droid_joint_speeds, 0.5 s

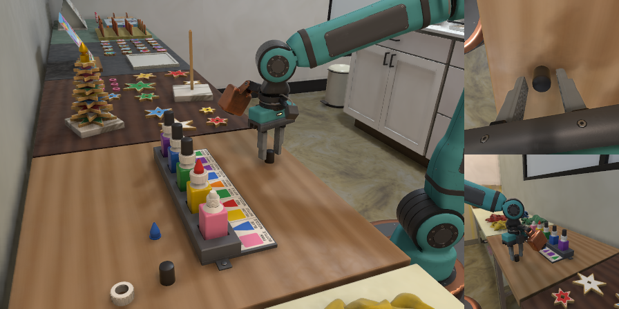R joints 5 -12 123 0 69 55, 511 -41 27, 0 0 -100, 87 50 0, 39. Base. Camera 717 821 454, -11 -89 -44, -99 12 2

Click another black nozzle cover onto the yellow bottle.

[0.00, 0.00, 0.01, 0.00, -0.01, 0.00, 0.89, 0.000, 0.000, 0.000]
